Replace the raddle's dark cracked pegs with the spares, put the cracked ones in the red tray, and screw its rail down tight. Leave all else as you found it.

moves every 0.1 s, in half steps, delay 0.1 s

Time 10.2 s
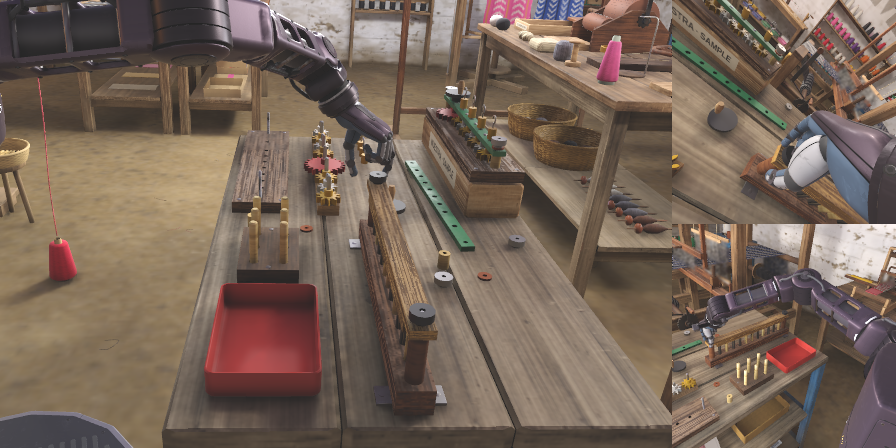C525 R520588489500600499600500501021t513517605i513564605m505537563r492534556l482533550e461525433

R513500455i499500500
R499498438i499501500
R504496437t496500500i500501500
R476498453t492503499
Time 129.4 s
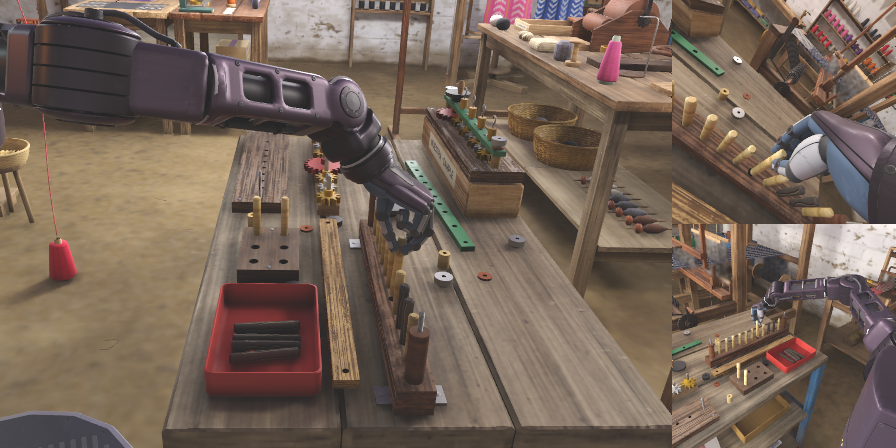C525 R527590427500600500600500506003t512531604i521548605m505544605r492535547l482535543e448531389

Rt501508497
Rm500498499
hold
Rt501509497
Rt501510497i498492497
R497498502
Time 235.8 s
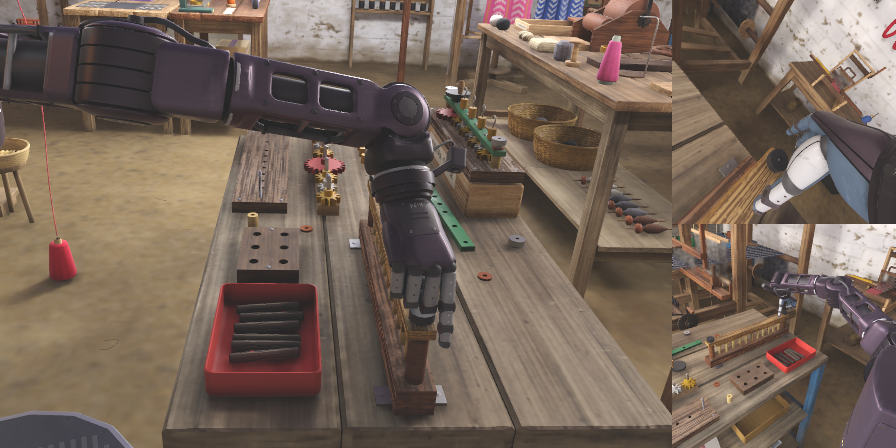C525 R528588386501600500528500404061t512490603i513590604m505537562r492534555l482533550e454533398

R494472502e500482500
R492466503e497472499
R489464505e497464499
R486462507e492462496
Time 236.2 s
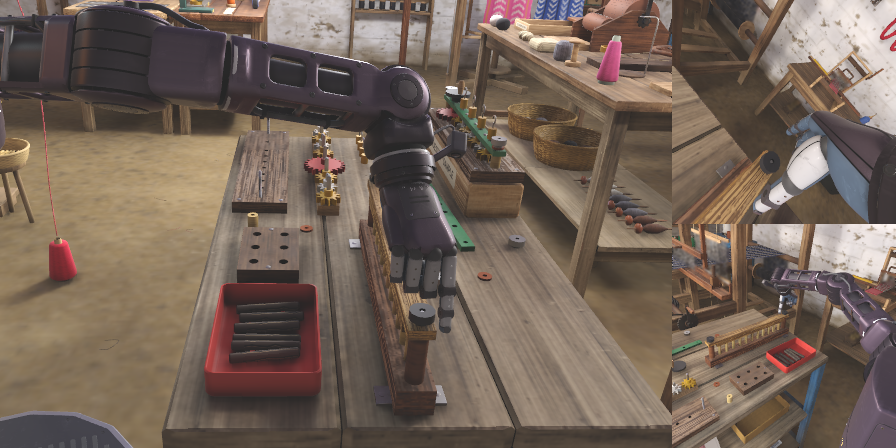C525 R528583386501600500528500404061t512490603i513590604m505537562r492534555l482533550e453530398

R479466509e487460492
R475468509e486460490
R471472510498494501500e478466478
R466478511498478501500e471474460
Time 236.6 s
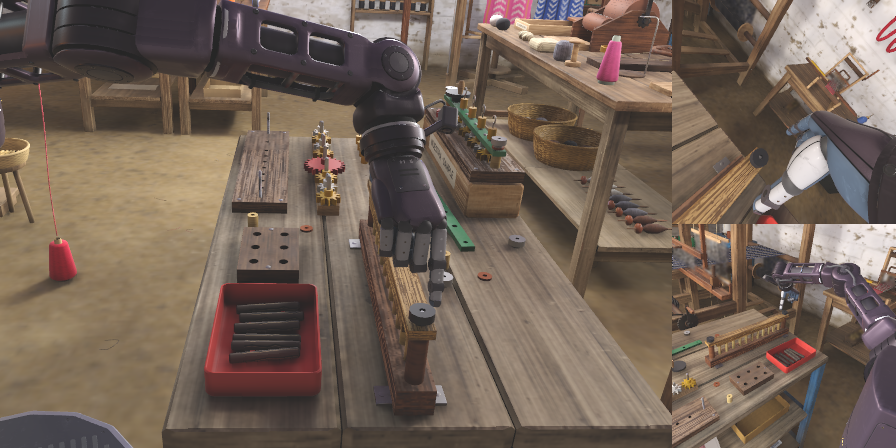C525 R524577388501600500528500404061t512490603i513590604m505537562r492534555l482533550e451522396

R465480512500464500500
R466482513501456502500
R466482513500456500500
R467482515500456500500
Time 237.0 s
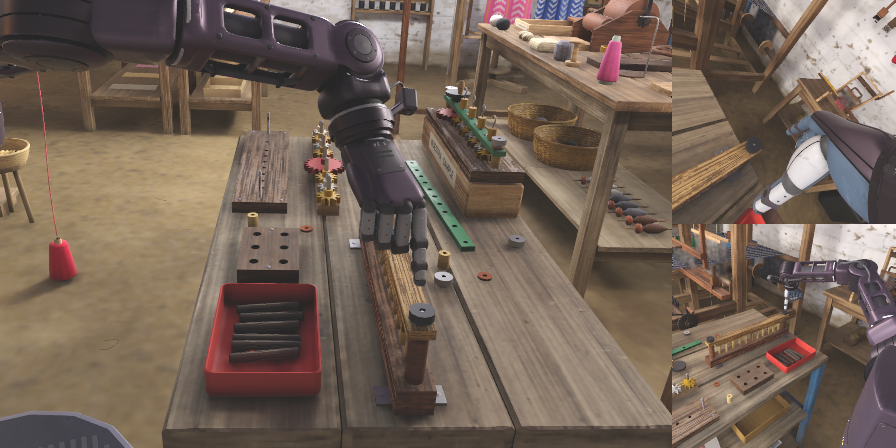C525 R518574390500600500549500413061t512490603i513590604m505537562r492534555l482533550e444518387

R467482515500456500500
R466482513501456502500e456526448
R466482513500456500500e457536450
R466482513500456500500e460544455
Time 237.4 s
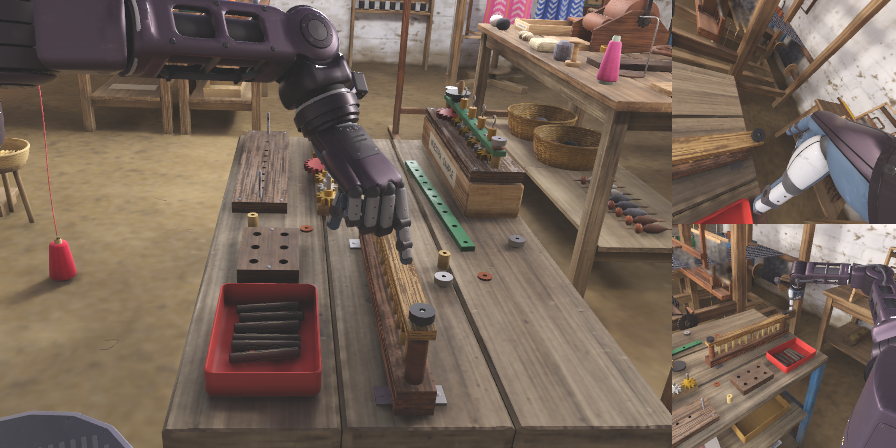C525 R512570392500600500572500430061t512490603i513590604m505537562r492534555l482533550e436520377

R466482513500456500500e464544461
R466482513501456502500e464548464
R467482512500456500500
R467484512500456500500
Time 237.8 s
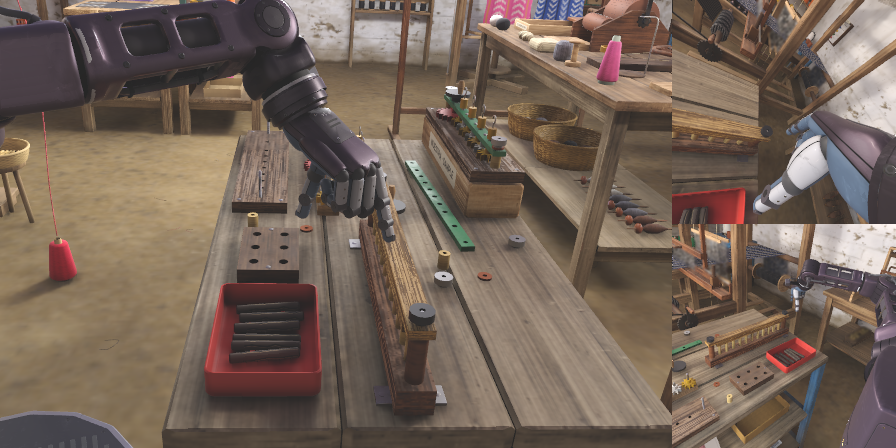C525 R506567394500600500589500454061t512490603i513590604m505537562r492534555l482533550e428528369

R467484515500458500500
R467482515501456502500
R467482515500458500500
R470484513500460500500
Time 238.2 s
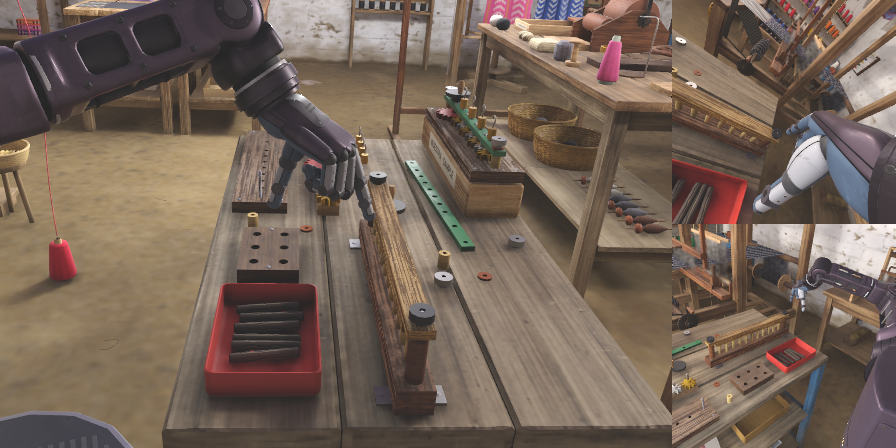C525 R500564397500600500598500481061t512490603i513590604m505537562r492534555l482533550e422535364

R473486511500464500500
R478488510501470502500
R486492507498480501500
hold
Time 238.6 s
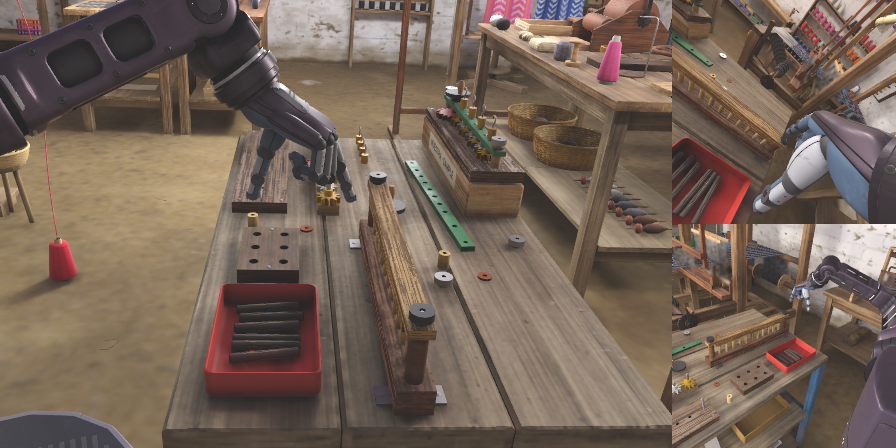C525 R495562398500600500600500503061t512490603i513590604m505537562r492534555l482533550e419540362

hold
hold
hold
hold
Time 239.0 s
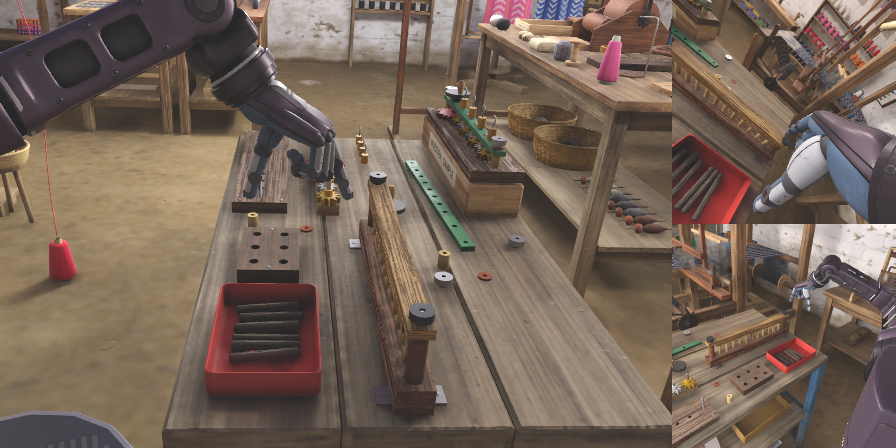C525 R495561399500600499600500506061t512490603i513590604m505537562r492534555l482533550e418540362

R499500503
hold
hold
hold
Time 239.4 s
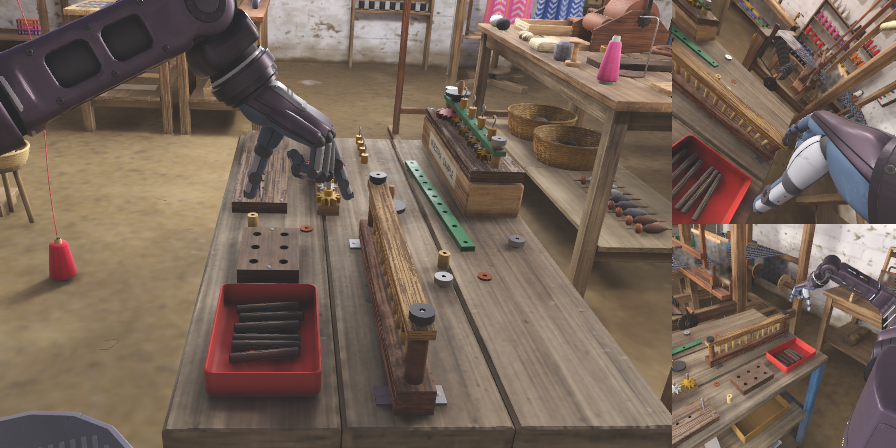C525 R495561399500600500600500505061t512490603i513590604m505537562r492534555l482533550e418540362

done
